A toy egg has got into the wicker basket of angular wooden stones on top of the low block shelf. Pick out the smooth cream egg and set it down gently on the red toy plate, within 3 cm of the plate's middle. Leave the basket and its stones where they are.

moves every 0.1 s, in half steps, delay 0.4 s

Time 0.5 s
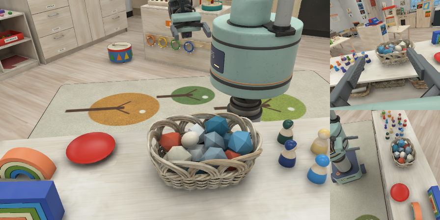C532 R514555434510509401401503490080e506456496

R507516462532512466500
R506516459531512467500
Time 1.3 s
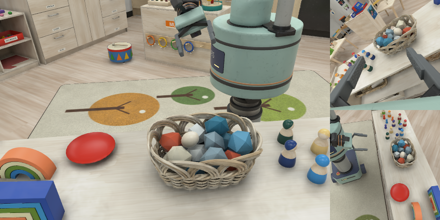C532 R516559421507537408409540510080e522445491

R506516464531514483500
R505508478e517490507
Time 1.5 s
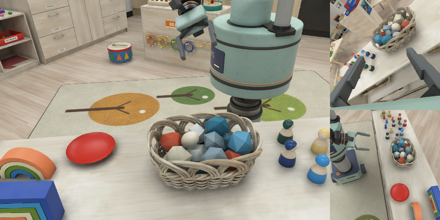C532 R516560418507546411413547518080e526443490

Re497496518
R501502498503502499488e487498525
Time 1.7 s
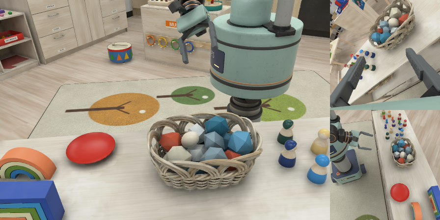C532 R517562414507554416418551526069e530441489

R504506491508504497500e496498516
R508512471520510493500e508496501
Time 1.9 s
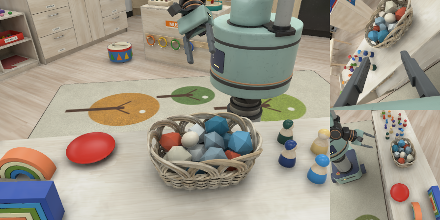C532 R518563410507562422423553535056e533440487

R508518454532516492500
R510520444538520492500
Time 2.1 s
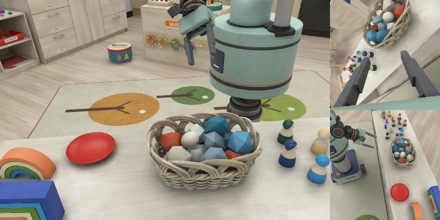C532 R518564409507565424424553538056e532439488

R507520440540524497500
R506518438538526503500
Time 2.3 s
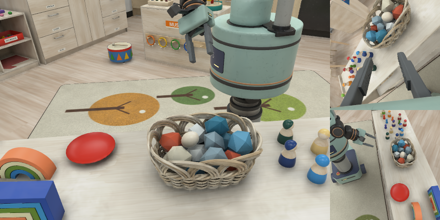C532 R518564409506565425425553540044e531440490

R501516435535530510500
R497516434532532516500e481532453
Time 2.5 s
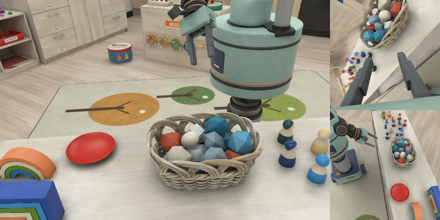C532 R518565406505571430428551547044e532440489

R502516434529532519500e506528429
R500518433526532522500e522530416
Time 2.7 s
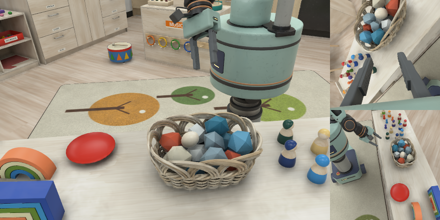C532 R520567400503579439432546557044e532441486

R495520433522532524500
R494520430519534527500
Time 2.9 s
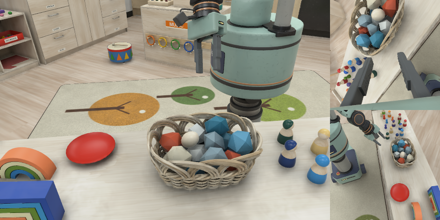C532 R519568395497585448436539567044e528443484

R492524432516532530500
R488526434511532531500
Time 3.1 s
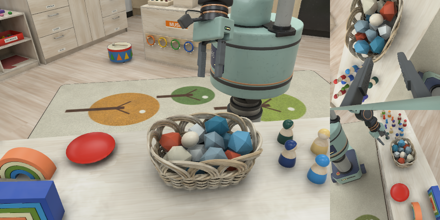C532 R520569389488589456441529575044e528446479

R485530446507528529500
R480532459505524524500
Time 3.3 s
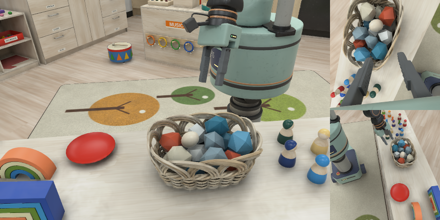C532 R519570383478591464447520582044e530449471

R478532474503518519500
R481526483503514514500
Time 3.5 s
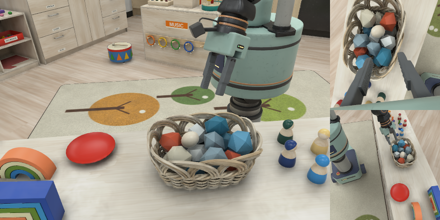C532 R518572377468590471454511588044e534453462

R486518492500508511500
R495510496500504506500
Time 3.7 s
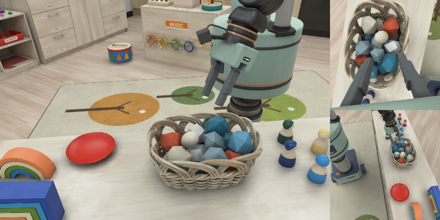C532 R517574372458588477461505592044e537458454

hold
hold
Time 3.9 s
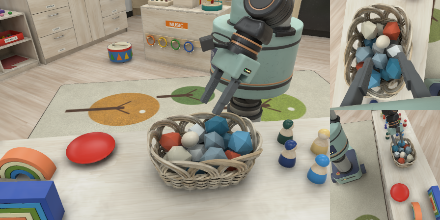C532 R516577369451585481466502594044e539462449

hold
hold
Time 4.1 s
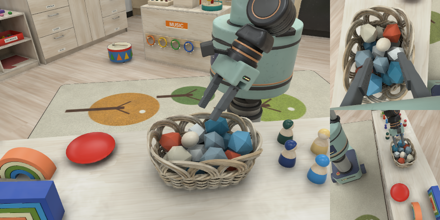C532 R514579368448584483469500595044e540464446

hold
R500504500
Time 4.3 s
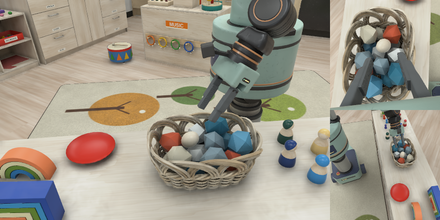C532 R514579368447583483470500595044e540464446

R499504502
hold
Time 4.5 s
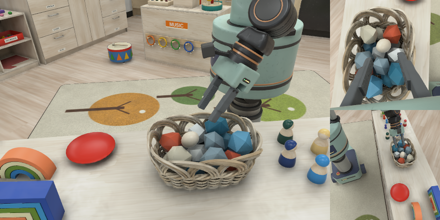C532 R514579368447583483470500595044e540464446

hold
hold
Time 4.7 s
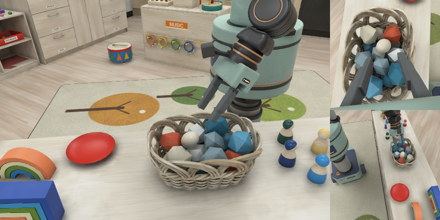C532 R514579368447583483470500595044e540464446

hold
R495514496500500500503
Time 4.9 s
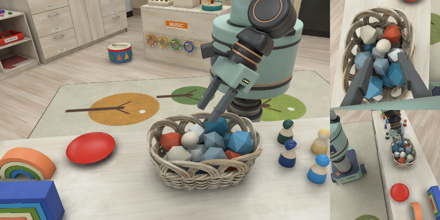C532 R514579368447583483470500595044e540464446

R488526493
R479542489
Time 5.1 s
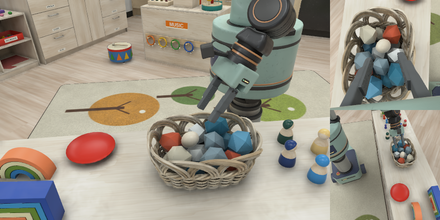C532 R514579368447583483470500595044e540464446

R470552488
R468554489
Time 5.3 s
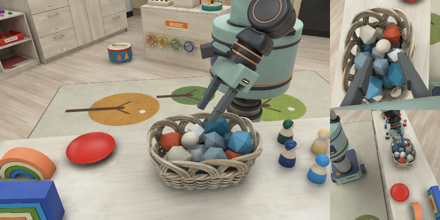C532 R514579368447583483470500595044e540464446

R470552490
R475544492
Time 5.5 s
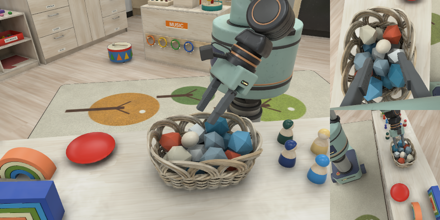C532 R513581368447583483470500595044e540466445

R477536493
R483532495
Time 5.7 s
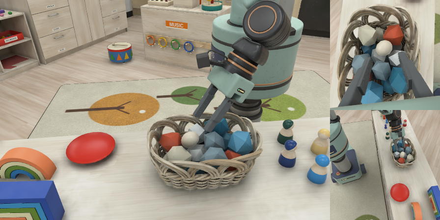C532 R511585367447583483470500595047e538469443

R486524496
R493516497
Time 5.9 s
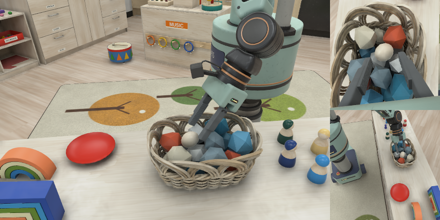C532 R508589366447583484470500595047e537472441

hold
hold
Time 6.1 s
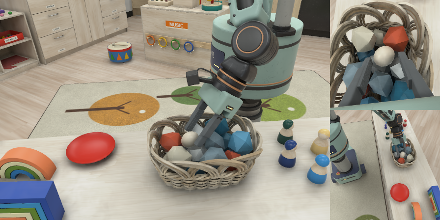C532 R506593365447583483470500595047e536475440

R499508502501500498460
R501506503501500498460
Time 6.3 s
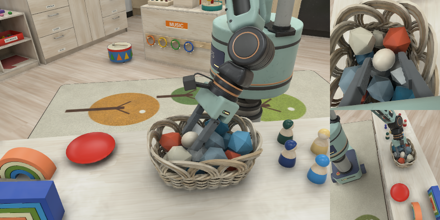C532 R505594365447583483470500595047e535477439

R501504503503500499460
R501504503502500501500
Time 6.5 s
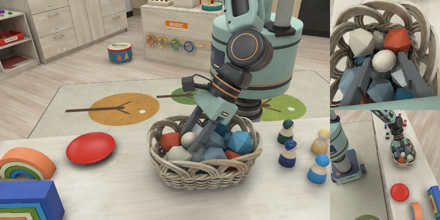C532 R504595364447583483470500595047e535477439

hold
hold
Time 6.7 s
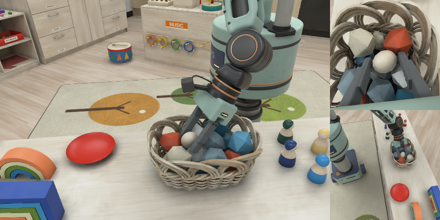C532 R504595364447583483470500595047e535477439

hold
hold
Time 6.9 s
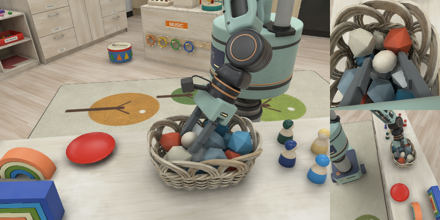C532 R504595364447583483470501595047e535477439

R501504503500500500466
hold
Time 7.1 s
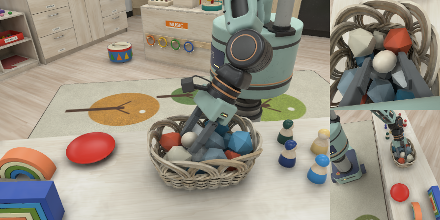C532 R504595364447583483470500595047e535478439

hold
hold
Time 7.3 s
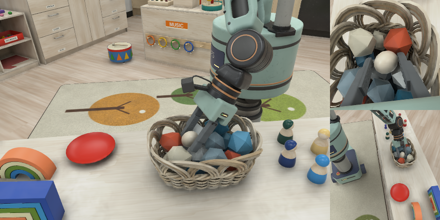C532 R504595364447583483470500595035e535478439

R502490501
R501474503
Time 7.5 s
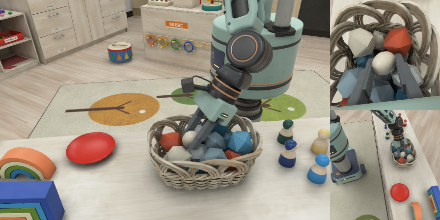C532 R504595364447583483470500595033e535478439

R497450501500498500500
R488430504500496500500
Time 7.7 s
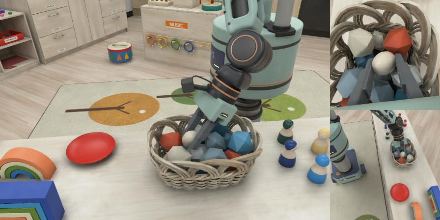C532 R504595364447583483470500595033e535477439

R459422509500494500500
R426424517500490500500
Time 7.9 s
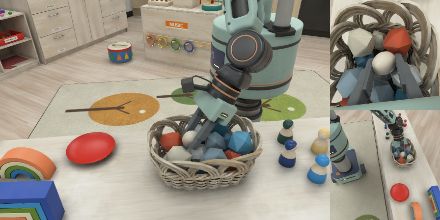C532 R504595364447583483470500595033e535477439

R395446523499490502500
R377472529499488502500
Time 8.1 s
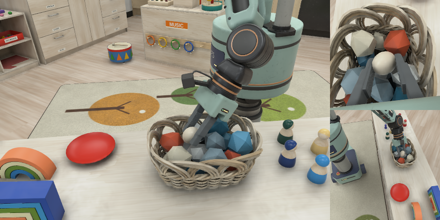C532 R504592365447583483470500595034e535475440

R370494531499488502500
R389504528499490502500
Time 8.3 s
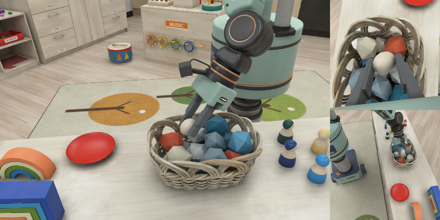C532 R502585365447583482468500595035e534471444

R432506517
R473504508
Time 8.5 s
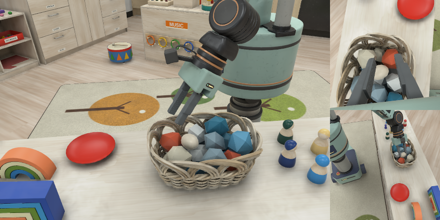C532 R494579367447583481465500594025e531468448

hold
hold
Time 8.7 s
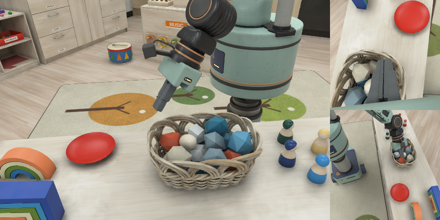C532 R483578369448583479462500593000e526467452

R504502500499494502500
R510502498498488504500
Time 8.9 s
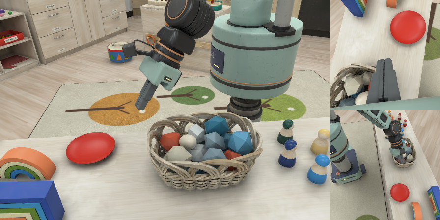C532 R475578371448582477460500592000e522468454

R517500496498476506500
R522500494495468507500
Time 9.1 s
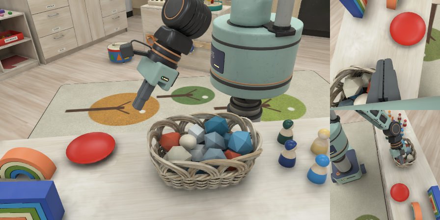C532 R475578371448582477460500592000e522468454

R526500494496460509500
R530500495495456511500
